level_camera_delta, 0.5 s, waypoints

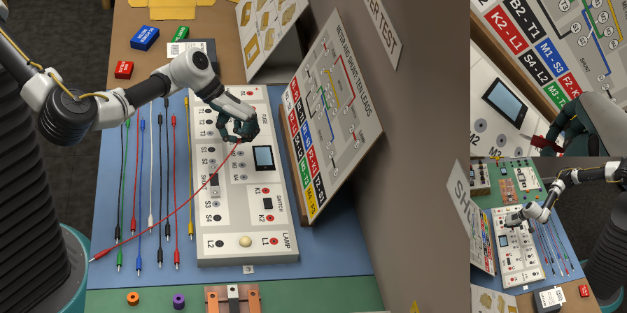R 45 1017 1096, 6 93 -37, 100 -6 0, 0, tips 18 36 106, 19 56 108, 7 45 63, -10 43 56, -22 42 51. Base. Camera 1131, 2 69 72, 100 -3 0

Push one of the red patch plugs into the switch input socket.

R565531411485498500500t503519489i504483489m500500500r500500500l500500500 B500500500
